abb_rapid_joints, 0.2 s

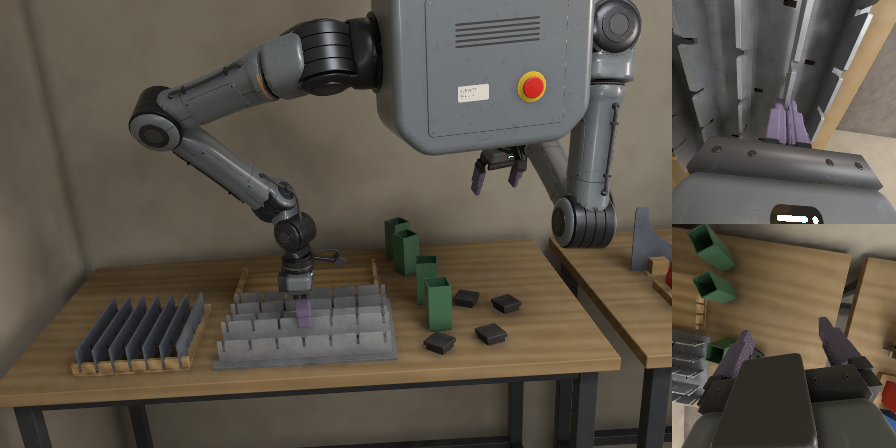R joints -14 -8 4 132 -24 -93 8, 407 -210 252, 43 4 -90, 15 -99 2, 94. L joints 63 63 -126 119 -37 -36 -149, 216 308 63, 0 0 -100, -98 19 0, 5. Torso joints 649. Base. Camera -1050 414 742, 93 -14 -34, -18 -98 -8
T_ROB_R: MoveAbsJ [-13.9,-7.6,3.5,132.5,-23.7,-93.0,8.0], vmax, fine, tool0;
T_ROB_R: g_MoveTo 94.0;
T_ROB_L: MoveAbsJ [63.2,62.9,-125.9,118.7,-37.0,-36.1,-149.4], vmax, fine, tool0;
T_ROB_L: g_MoveTo 4.8;
Set_torso [649.3];
Set_base [0.0,0.0,0.0];

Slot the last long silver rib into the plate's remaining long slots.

T_ROB_R: MoveAbsJ [-13.9,-7.5,3.5,132.4,-23.7,-92.9,8.0], vmax, fine, tool0;
T_ROB_L: MoveAbsJ [62.8,62.7,-125.9,118.1,-36.4,-36.0,-149.9], vmax, fine, tool0;
T_ROB_L: g_MoveTo 0.0;
Set_base [0.0,-0.1,0.0];
